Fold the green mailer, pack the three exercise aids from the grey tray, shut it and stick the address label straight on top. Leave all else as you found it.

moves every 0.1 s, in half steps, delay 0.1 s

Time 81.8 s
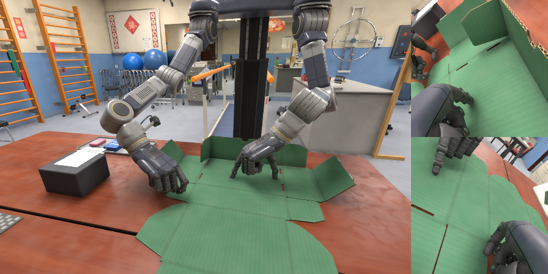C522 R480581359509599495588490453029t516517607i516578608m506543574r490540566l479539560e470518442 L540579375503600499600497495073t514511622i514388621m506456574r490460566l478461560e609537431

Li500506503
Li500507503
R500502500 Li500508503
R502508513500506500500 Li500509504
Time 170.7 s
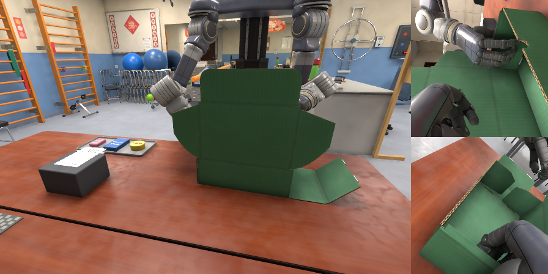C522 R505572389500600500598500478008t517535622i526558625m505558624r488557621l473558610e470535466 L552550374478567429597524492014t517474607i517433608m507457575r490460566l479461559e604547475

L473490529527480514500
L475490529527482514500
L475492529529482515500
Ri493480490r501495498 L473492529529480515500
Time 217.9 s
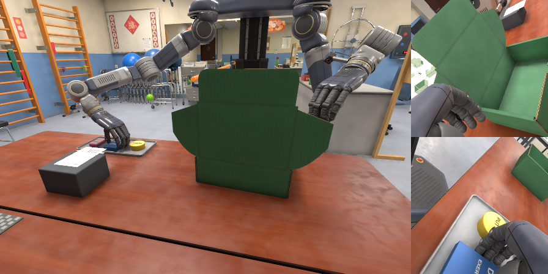C522 R414577434501600500598499478059t515507625i521581625m504581625r487584622l473580609e437511489 L583538381484598492587518545042t515482625i521425625m503425625r487424622l472422610e627542451

Rt500504500i500495500m500495500r500495500l500495500
Rt500499500i500495500m500501500r500495500l500495500
Rt500503500i500499500m500499500r500494500l500499500
Rt500508500i500498500l500501500
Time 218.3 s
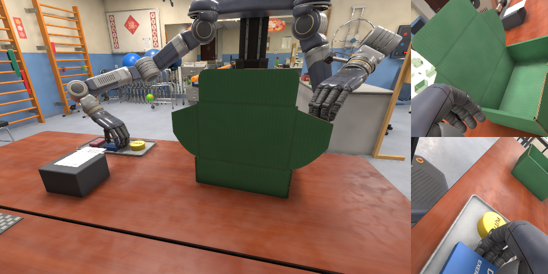C522 R414577434501600500598499478056t515507625i521577626m504578625r487577622l473573609e437511489 L583538381484598492587518545042t515482625i521425625m503425625r487424622l472422610e627542451

Rt500514499i500496499m500497499r500498499
Rt500513499
R500494500t499513499i500493499m500496499l500499500
R502470501
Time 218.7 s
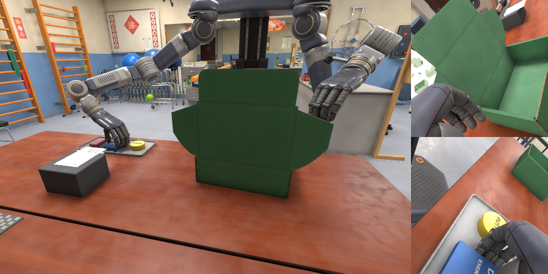C522 R414577434501600500598499478054t516509625i521578625m504578625r487577622l473575609e437511489 L583538381484598492587518545042t515482625i521425625m503425625r487424622l472422610e627542451

R502440501r501498500
R504414501e486474522
R511404498e484470522
R532412488
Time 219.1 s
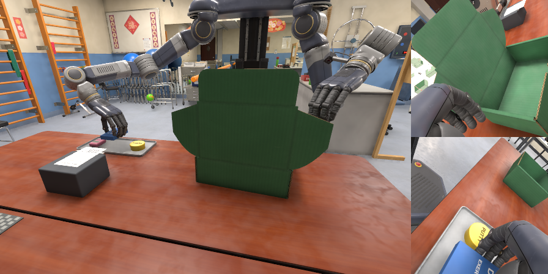C522 R414563434500600500598500478054t515509625i521577625m504578625r488577622l473574609e436508492 L583538381484598492587518545042t515482625i521425625m503425625r487424622l472422610e627542451

R557428478500502500500
R577456470
R591482467e514524503
R596496464500502500500e514526497
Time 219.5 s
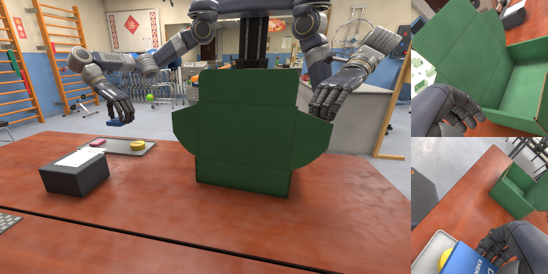C522 R427550428500600500597500478054t515509625i521577625m504578625r488577622l473574609e436507496 L583538381484598492587518545042t515482625i521425625m503425625r487424622l472422610e627542451

R596500462e516526491
R596500462499502497500e516524485
R596498462e515522482
R596500464498502499500e515522476
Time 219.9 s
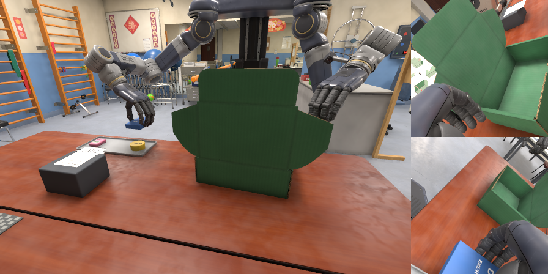C522 R449550419500600500597500476054t515509625i521577625m504578625r488577622l473574609e439513494 L583538381484598492587518545042t515482625i521425625m503425625r487424622l472422610e627541451

R594500463e515520471
R594498463500502500500e512516466
R596500464500502500500e512512462
R596500464498502499500e515510459
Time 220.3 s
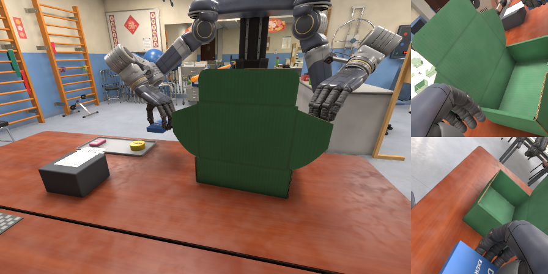C522 R470551410500600501597500475054t515509625i521577625m504578625r488577622l473574609e442517488 L583538381484598492587518545042t515482625i521425625m503425625r487424622l472422610e627542451

R594498463498502499500e516508455
R594498463e516506448
R594500463500502500500e518504445
R596500464e521500442
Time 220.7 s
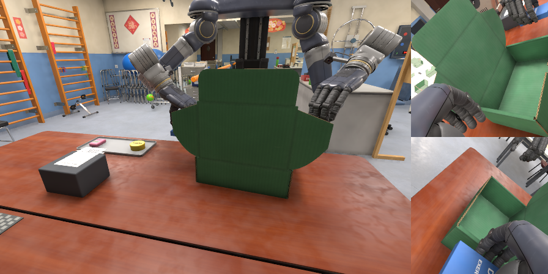C522 R491551401500600501596500474054t515509625i521577625m504578625r488577622l473574609e445519477 L583538381484598492587518545042t515482625i521425625m503425625r487424622l472422610e627542451

R596500464498502499500e523498440
R594500463e526496439
R594498463498502499500e531494437
R592498463498504499500e536492434
